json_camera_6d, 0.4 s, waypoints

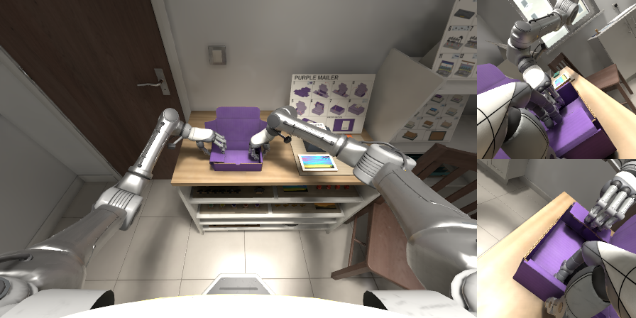R 103 -12 820, 14 63 77, -99 11 9, 5, tips 17 41 133, 23 62 134, 7 62 134, -11 61 131. L -103 -32 786, 38 59 71, -93 25 28, 52, tips 13 -16 134, 25 -84 135, 7 -84 135, -12 -84 131. Base. Head 0 50. Camera 1471, 0 -64 -77
{"right": {"position": [0.103, -0.012, 0.820], "rotation": [0.030, 0.770, -0.638, -0.990, 0.110, 0.087], "gripper": 0.005, "thumb": [0.017, 0.041, 0.133], "index": [0.023, 0.062, 0.134], "middle": [0.007, 0.062, 0.134], "ring": [-0.011, 0.061, 0.131]}, "left": {"position": [-0.103, -0.032, 0.786], "rotation": [0.012, 0.766, -0.643, -0.926, 0.251, 0.281], "gripper": 0.052, "thumb": [0.013, -0.016, 0.134], "index": [0.025, -0.084, 0.135], "middle": [0.007, -0.084, 0.135], "ring": [-0.012, -0.084, 0.131]}, "base": [0.000, 0.000, 0.000], "head": [0.002, 0.871]}

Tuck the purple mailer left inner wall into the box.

{"right": {"position": [0.104, -0.009, 0.823], "rotation": [0.032, 0.766, -0.642, -0.990, 0.110, 0.083], "gripper": 0.000, "thumb": [0.020, 0.059, 0.125], "index": [0.022, 0.049, 0.129], "middle": [0.007, 0.059, 0.133], "ring": [-0.011, 0.059, 0.131]}, "left": {"position": [-0.089, -0.026, 0.794], "rotation": [0.014, 0.766, -0.642, -0.996, 0.064, 0.055], "gripper": 0.035, "thumb": [0.014, -0.033, 0.131], "index": [0.024, -0.075, 0.134], "middle": [0.007, -0.079, 0.134], "ring": [-0.012, -0.079, 0.132]}, "base": [0.000, 0.000, 0.000], "head": [0.005, 0.870]}
